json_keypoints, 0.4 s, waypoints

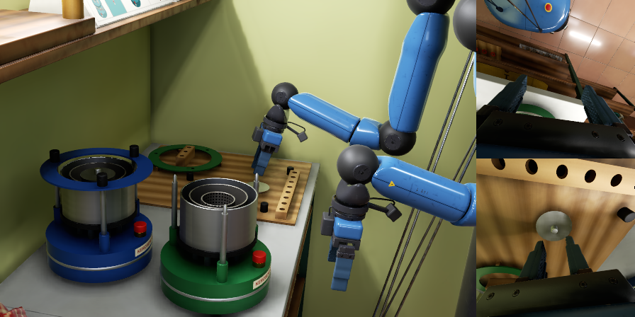R 461 -326 77, 27 5 -96, -17 99 0, 36. L 281 235 100, 6 0 -100, 0 100 0, 94. Base. Camera 429 1271 719, 5 -93 -36, -100 -8 5
{"right": {"points": [428.4, -332.2, 192.3, 465.7, -353.7, 76.8, 456.2, -298.9, 77.0]}, "left": {"points": [274.4, 234.7, 219.6, 281.6, 291.9, 99.9, 281.3, 177.9, 99.7]}, "base": [0.0, 0.0, 0.000]}

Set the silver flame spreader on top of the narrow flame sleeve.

{"right": {"points": [429.6, -332.5, 152.8, 466.8, -354.1, 37.4, 457.5, -299.3, 37.5]}}
